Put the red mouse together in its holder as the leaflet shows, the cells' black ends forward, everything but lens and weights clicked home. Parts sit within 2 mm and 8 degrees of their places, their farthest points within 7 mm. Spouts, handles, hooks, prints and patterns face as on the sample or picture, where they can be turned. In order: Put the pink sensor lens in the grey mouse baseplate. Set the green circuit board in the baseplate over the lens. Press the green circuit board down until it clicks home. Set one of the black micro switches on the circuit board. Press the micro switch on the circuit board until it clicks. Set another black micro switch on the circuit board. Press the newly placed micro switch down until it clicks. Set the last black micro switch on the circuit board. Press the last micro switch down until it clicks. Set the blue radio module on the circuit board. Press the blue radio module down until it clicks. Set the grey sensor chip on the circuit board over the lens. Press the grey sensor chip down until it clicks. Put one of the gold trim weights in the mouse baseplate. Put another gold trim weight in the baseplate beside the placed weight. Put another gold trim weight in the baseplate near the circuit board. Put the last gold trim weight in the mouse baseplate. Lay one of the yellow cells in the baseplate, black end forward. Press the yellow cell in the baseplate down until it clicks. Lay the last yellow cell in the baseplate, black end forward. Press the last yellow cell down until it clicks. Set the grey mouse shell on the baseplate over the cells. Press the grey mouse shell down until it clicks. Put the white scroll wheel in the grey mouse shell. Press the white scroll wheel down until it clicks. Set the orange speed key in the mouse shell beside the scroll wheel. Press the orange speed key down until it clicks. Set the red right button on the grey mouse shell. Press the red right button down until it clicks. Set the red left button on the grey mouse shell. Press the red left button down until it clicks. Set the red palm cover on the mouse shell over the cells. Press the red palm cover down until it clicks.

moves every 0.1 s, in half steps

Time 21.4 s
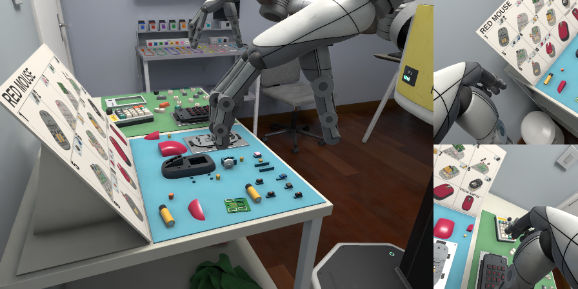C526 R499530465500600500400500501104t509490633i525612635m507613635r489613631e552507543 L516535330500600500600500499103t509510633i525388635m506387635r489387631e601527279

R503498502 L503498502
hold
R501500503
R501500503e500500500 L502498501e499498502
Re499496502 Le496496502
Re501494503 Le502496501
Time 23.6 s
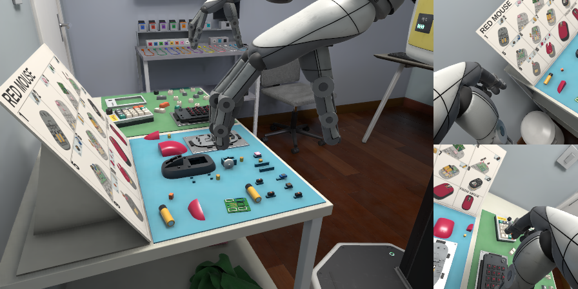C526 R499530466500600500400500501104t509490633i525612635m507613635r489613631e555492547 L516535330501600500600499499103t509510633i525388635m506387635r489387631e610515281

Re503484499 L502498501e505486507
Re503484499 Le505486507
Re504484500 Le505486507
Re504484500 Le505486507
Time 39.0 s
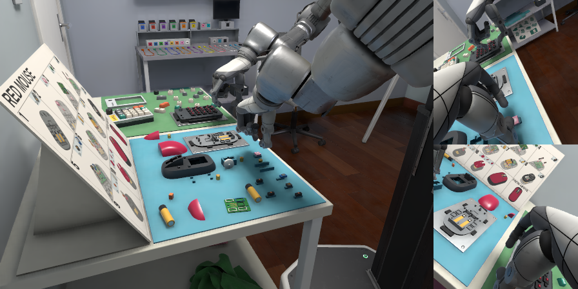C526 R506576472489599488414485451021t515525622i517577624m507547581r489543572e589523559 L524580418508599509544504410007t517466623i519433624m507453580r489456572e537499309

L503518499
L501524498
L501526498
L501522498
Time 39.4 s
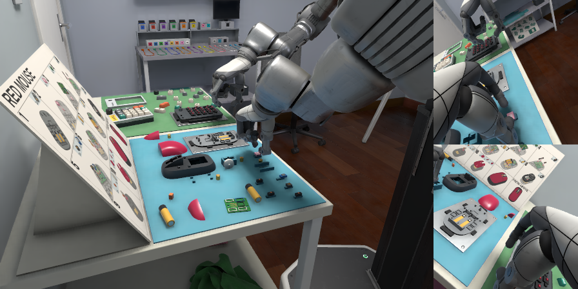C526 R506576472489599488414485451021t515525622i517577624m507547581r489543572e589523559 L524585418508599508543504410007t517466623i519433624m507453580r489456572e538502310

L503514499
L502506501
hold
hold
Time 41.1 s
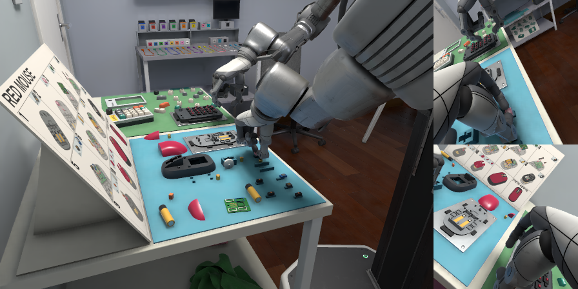C526 R506576472489599488414485451021t515525622i517577624m507547581r489543572e589523559 L524588418508599508543504410000t518461623i519437624m507453574r489456566e539504310

Lm500499497r500499498
L501496498
L499490502
L487480511
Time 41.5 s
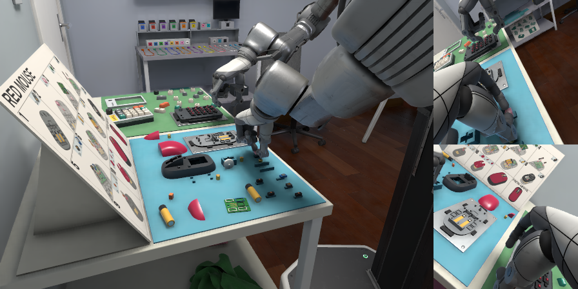C526 R506576472489599488414485451021t515525622i517577624m507547581r489543572e589523559 L523586418508599508543504410000t518461623i519437624m507452572r489455565e538503310

L470472520
L448472534
L430474545e439462553
L419484552e437464565
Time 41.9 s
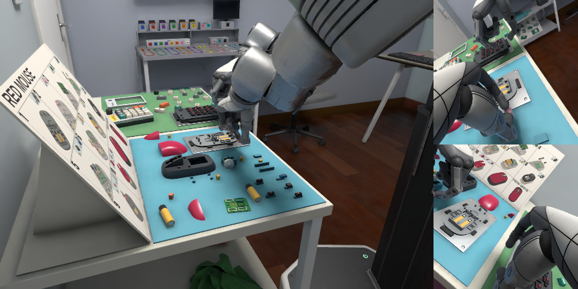C526 R506576472489599488414485451021t515525622i517577624m507547581r489543572e589523559 L511581426508599508543504410000t518461623i519437624m507452572r489455565e529497317

L415494555e444470569
L424502548
L438506540
L456506528
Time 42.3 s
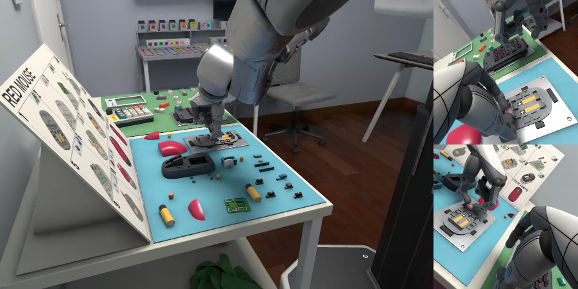C526 R506576472489599488414485451021t515525622i517577624m507547581r489543572e589523559 L495582436508599508543504410000t518461623i519437624m507452572r489455565e519492331

L475504516
L490502506
hold
hold
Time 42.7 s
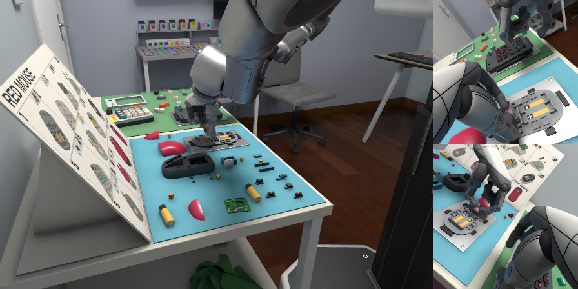C526 R506576472489599488414485451021t515525622i517577624m507547581r489543572e589523559 L493583437508599508543504410000t518461623i519437624m507452572r489455565e518492335

hold
L501502498
L500508496
L502512497501500503500
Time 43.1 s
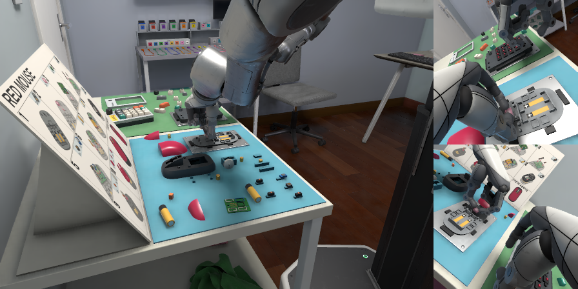C526 R506576472489599488414485451021t515525622i517577624m507547581r489543572e589523559 L493584437508599508543504410000t518461623i519437624m507452572r489455565e518493335

L502514497
L502510497
L501504498
hold
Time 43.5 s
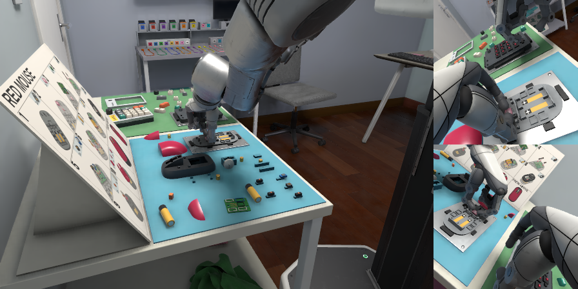C526 R506576472489599488414485451021t515525622i517577624m507547581r489543572e589523559 L493586437507599509543505410000t518461623i519437624m507452572r489455565e519496335

hold
hold
Lt500498499i500502499
Lt500501500i500501500
Li500499500
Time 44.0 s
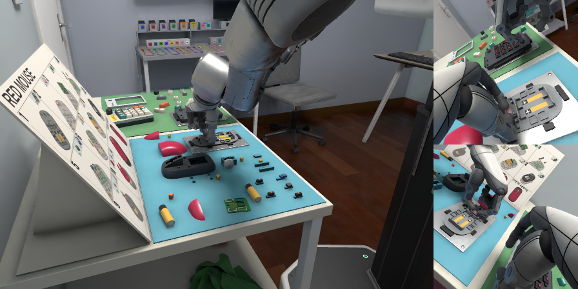C526 R506576472489599488414485451021t515525622i517577624m507547581r489543572e589523559 L493586437507599509543505410000t518461623i519437624m507452572r489455565e519496335

Lt500501500
Lt500503500i500497500m500500501r500500501
Lt499504500i499496500m500500502r500501504
Li499497500m500500506r500501505
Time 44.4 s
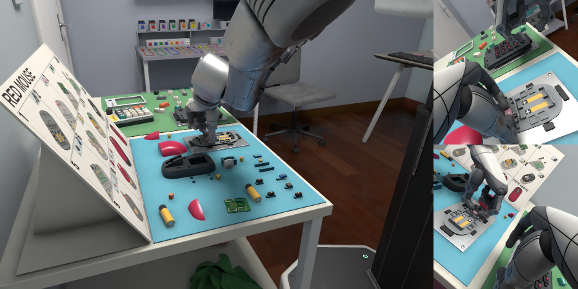C526 R506576472489599488414485451021t515525622i517577624m507547581r489543572e589523559 L493586437507599509543505410005t517464623i518433624m507452573r489456567e519496335

Li500499500m500500506r500501505
L501496498m500501505
L501492498m500500502
L503490499m500500502r500500501
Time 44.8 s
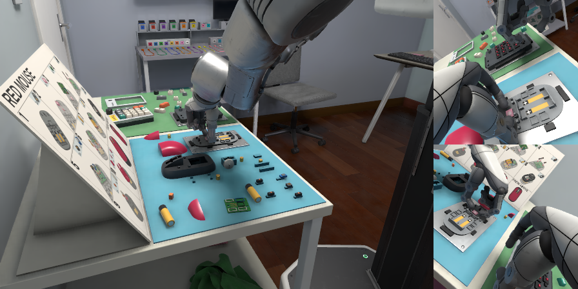C526 R506576472489599488414485451021t515525622i517577624m507547581r489543572e589523559 L493586437507599509543505410006t517465623i519433624m507453579r489456571e519495335

L503490499
L503492499
hold
hold
hold
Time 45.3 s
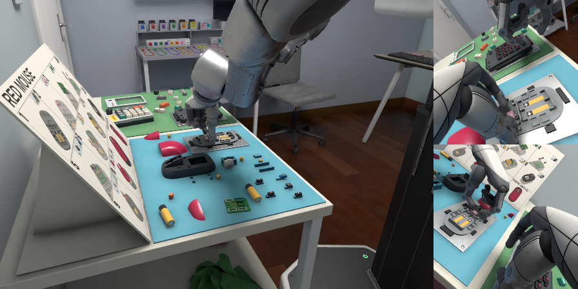C526 R506576472489599488414485451021t515525622i517577624m507547581r489543572e589523559 L493584437507599509543505410006t517465623i519433624m507453580r489456571e519494334

L502490497t499503500i499497500
L503482490t499506500i499494500
L508474474500502500500t499509500i499491500
L513470457500504500500t498511499i498490499
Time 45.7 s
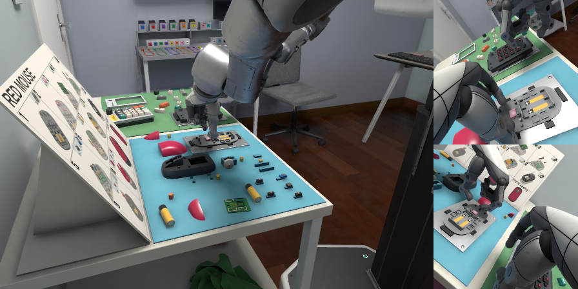C526 R506576472489599488414485451021t515525622i517577624m507547581r489543572e589523559 L493581434507599509543505410017t516472623i518426624m507453580r489456571e519492332

L517470431499506502500t499510499i499491499
L522474409497510501500t499506500
L526480395497512501500
L528486391497512501500
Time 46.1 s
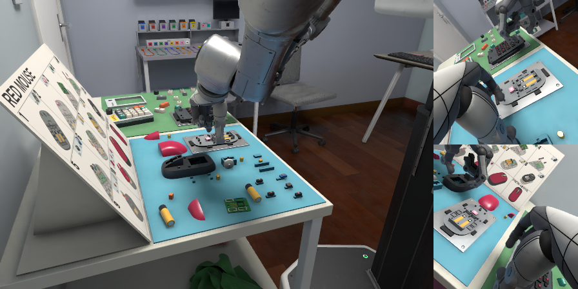C526 R506576472489599488414485451021t515525622i517577624m507547581r489543572e589523559 L498576415506600507536504407028t515480622i517418623m507453580r489456571e523482318

L528492391499512502500
L528498391500512500500
L528502391498510499500
L525506397497510501500
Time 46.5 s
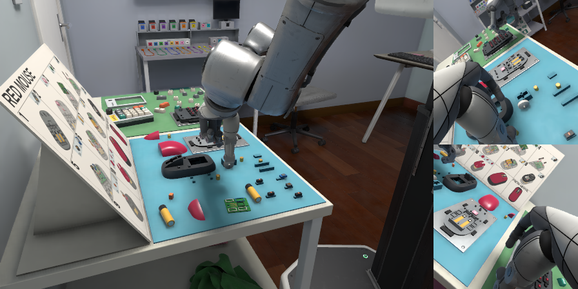C526 R506576472489599488414485451021t515525622i517577624m507547581r489543572e589523559 L503575392505600506529504404028t515480622i517418623m507453580r489456571e531472304

L524512403497510501500
L521518411498510499500
L520522421498508499500
L516522436497506501500
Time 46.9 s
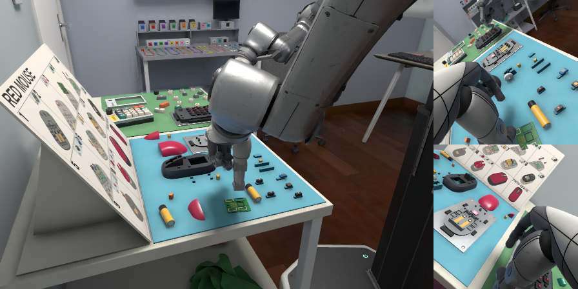C526 R506576472489599488414485451021t515525622i517577624m507547581r489543572e589523559 L507579374504600505522504403028t515480622i517418623m507453580r489456571e538466297

L513516454497506501500
L510510471
L505504487
hold
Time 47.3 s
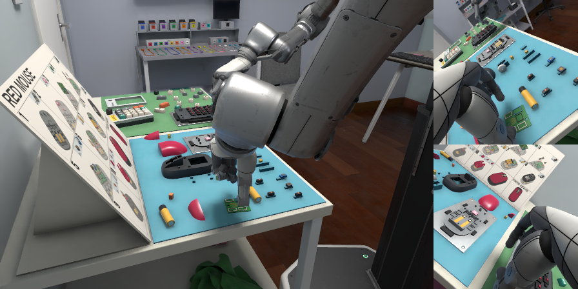C526 R506576472489599488414485451021t515525622i517577624m507547581r489543572e589523559 L509582368504600504520503402028t515480622i517418623m507453580r489456571e540465295

L502498501
hold
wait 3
L502498504
hold
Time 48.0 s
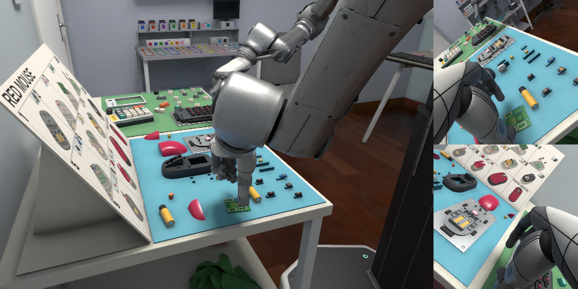C526 R506576472489599488414485451021t515525622i517577624m507547581r489543572e589523559 L509581369504600504520503402028t515480622i517418623m507453580r489456571e539465295

hold
hold
L503504499
L503512499
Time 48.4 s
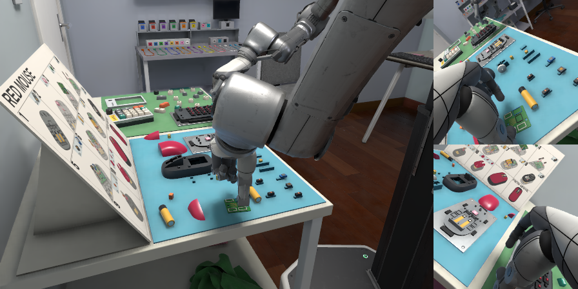C526 R506576472489599488414485451021t515525622i517577624m507547581r489543572e589523559 L509582369504600504520503402028t515480622i517418623m507453580r489456571e539466295

L502520501
L502524501
L503524499
L503522499
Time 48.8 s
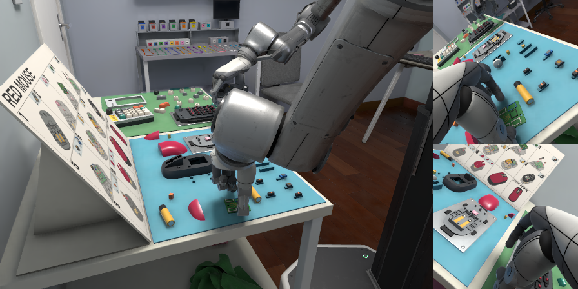C526 R506576472489599488414485451021t515525622i517577624m507547581r489543572e589523559 L509588369505600504520503402028t515480622i517418623m507453580r489456571e539470296

L502514501
L502508501
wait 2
Lt500498500i500501501
Lt501494500i500504501
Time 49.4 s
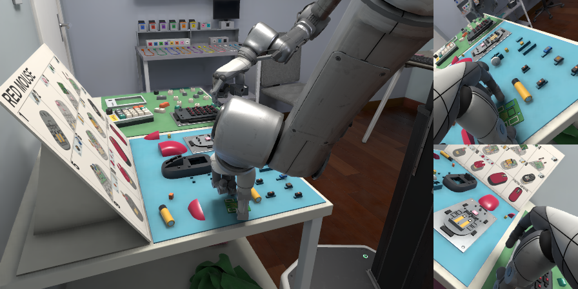C526 R506576472489599488414485451021t515525622i517577624m507547581r489543572e589523559 L509589369505600504520503402028t515480622i517418623m507453580r489456571e539472296

Lt501495500i500505500
Lt501495500i501505500
Lt501496500i501506500
Lt501496500
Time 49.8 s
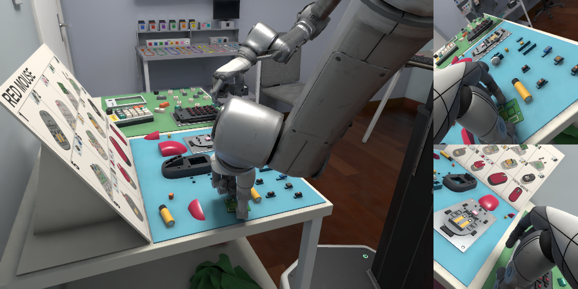C526 R506576472489599488414485451021t515525622i517577624m507547581r489543572e589523559 L509589369504600504520503402019t516474622i517424624m507453580r489456571e539472296

Lt500500499i500501500
Lt500497499i500503498m500500499r500500499
Lt501495499i501505498m500500496r500500497
hold
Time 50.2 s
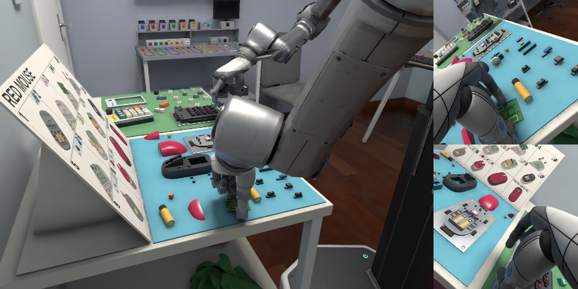C526 R506576472489599488414485451021t515525622i517577624m507547581r489543572e589523559 L509589369504600504520503402018t516474622i517425623m507453579r489456570e540472296

Lm500500497r500500497
Lt500495499m500500497r500500497
Li500505499m500500497r500500497
Lm500500497r500500497
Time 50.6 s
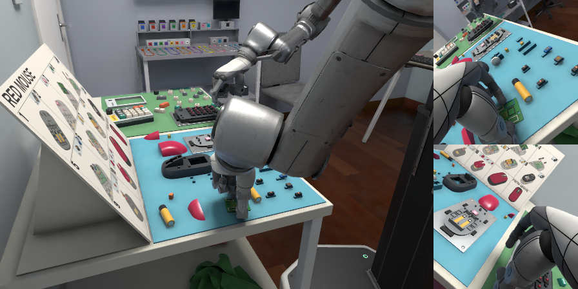C526 R506576472489599488414485451021t515525622i517577624m507547581r489543572e589523559 L509589369504600504520503402018t516473622i518425623m507453574r489456566e540472296

L502494501m500500497r500499497
L500488504
L496478519500498500500m500499497r500499498
L492470537500496500500
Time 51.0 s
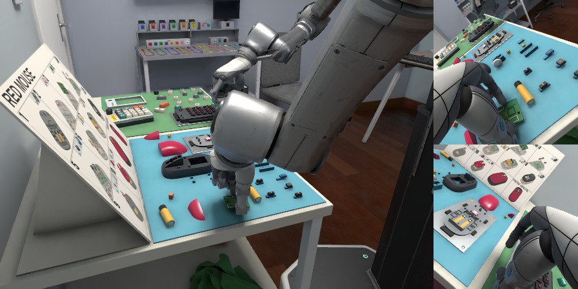C526 R506576472489599488414485451021t515525622i517577624m507547581r489543572e589523559 L508587370504600504521503402018t516474622i517426624m507452571r489455563e539471296

L486464564500496500500
L480462583500494500500
L478466598500492500500
L477474604500492500500
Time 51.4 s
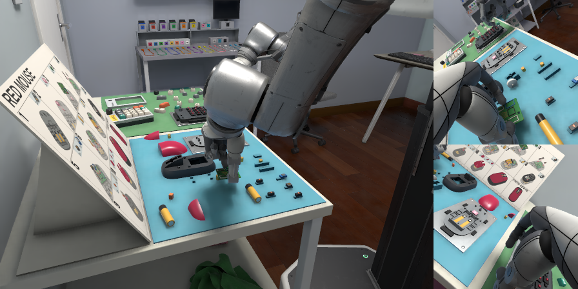C526 R506576472489599488414485451021t515525622i517577624m507547581r489543572e589523559 L504580386505600504525502403018t516474622i517426624m507452570r489455562e533471302

L475482608502492501500
L474490610501492503500e456538565
L475498608501492503500e456540572
L476500606501492503500
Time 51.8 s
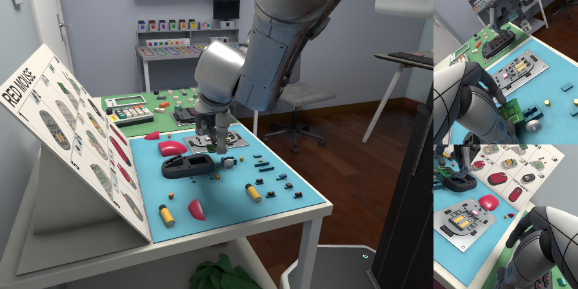C526 R506576472489599488414485451021t515525622i517577624m507547581r489543572e589523559 L498578409504600504531503405018t516474622i517426624m507452570r489455562e524478315

L475506599502492501500
L478510594502492501500
L482512580499494502500
L484512567499494502500
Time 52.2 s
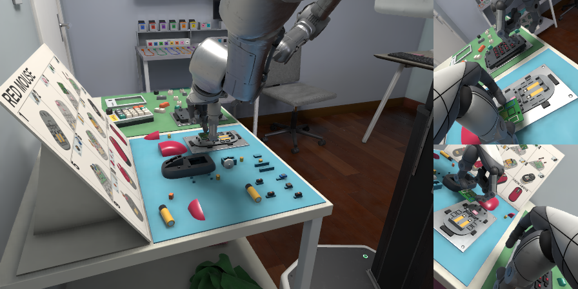C526 R506576472489599488414485451021t515525622i517577624m507547581r489543572e589523559 L493580429504600504536502407018t516474622i517426624m507452570r489455562e517485330

L489510547
L495506529502498501500
L497502512
L501500503
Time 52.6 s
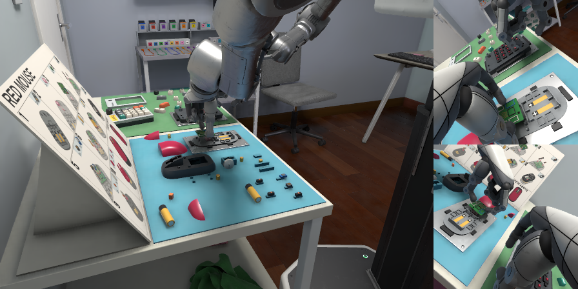C526 R506576472489599488414485451021t515525622i517577624m507547581r489543572e589523559 L491582437504600504537502407018t516474622i517426624m507452570r489455562e516488337

hold
hold
hold
hold
L503498495
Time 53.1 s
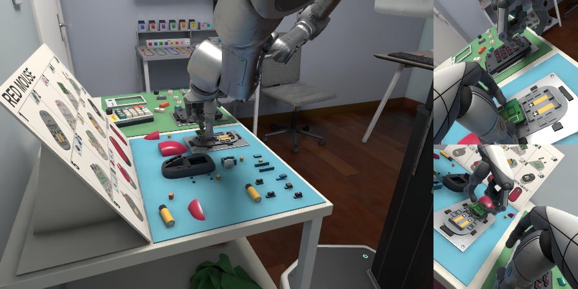C526 R506576472489599488414485451021t515525622i517577624m507547581r489543572e589523559 L491582437504600504537503407018t516474622i517426624m507452570r489455562e516489337

hold
hold
hold
L501502498501498503500
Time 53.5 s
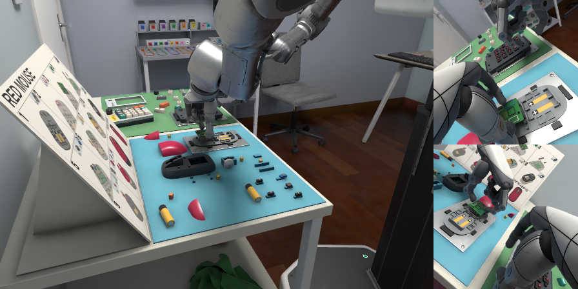C526 R506576472489599488414485451021t515525622i517577624m507547581r489543572e589523559 L491582437504600504538503407018t516474622i517426624m507452570r489455562e516489336

L502508497502498504500
L504512498504498505500
L504510498
L504508498
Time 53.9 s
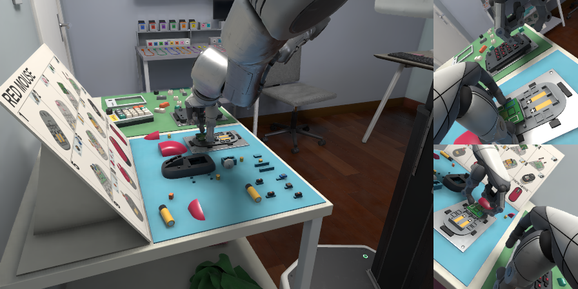C526 R506576472489599488414485451021t515525622i517577624m507547581r489543572e589523559 L491584436501600506539505408018t516474622i517426624m507452570r489455562e519494334

L501504498
hold
L503500499
hold
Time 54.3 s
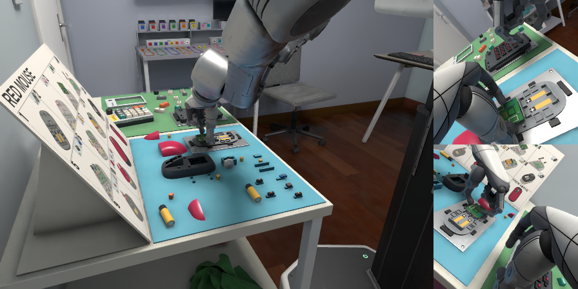C526 R506576472489599488414485451021t515525622i517577624m507547581r489543572e589523559 L491585436501600506539505408018t516474622i517426624m507452570r489455562e519495334

hold
Lt500496499i501504499r500499499
Lt500499500i500501500r500499500
Lt500501500i500499500r500501500
Lr500501501
Lt500502500i500498500
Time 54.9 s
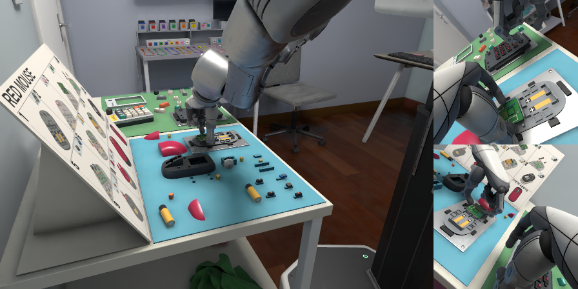C526 R506576472489599488414485451021t515525622i517577624m507547581r489543572e589523559 L491585436501600506539505408019t516474622i517425624m507452570r489455563e519495334

hold
Lt499503500i499496500m500501502r500500502
Lt499504500m500501506r500501505
Lt500503500m500500507r500501506
Lm500500506r500501505
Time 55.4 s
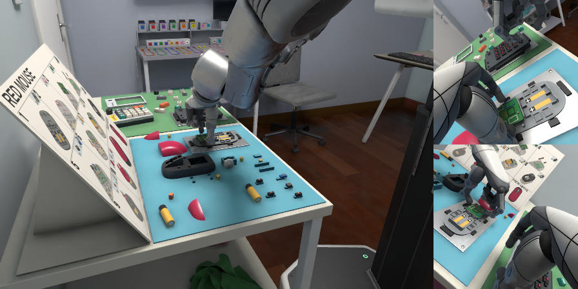C526 R506576472489599488414485451021t515525622i517577624m507547581r489543572e589523559 L491585436501600506539505408025t515478622i517421624m507453575r489456567e519495334

Lm500500505r500500504
L501494498
L501490498
L501488498
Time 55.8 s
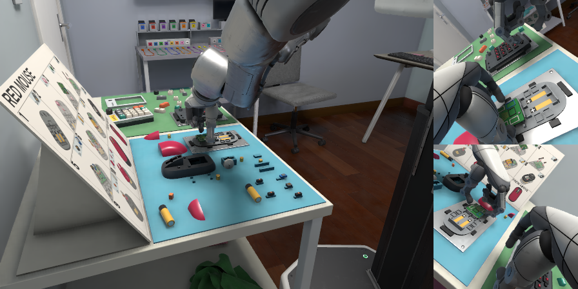C526 R506576472489599488414485451021t515525622i517577624m507547581r489543572e589523559 L491584436501600506539505408025t515478622i517420624m507453580r489456571e519494334

L503490499
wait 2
L501498498
hold
L503496499502500501500t500501500i500499500
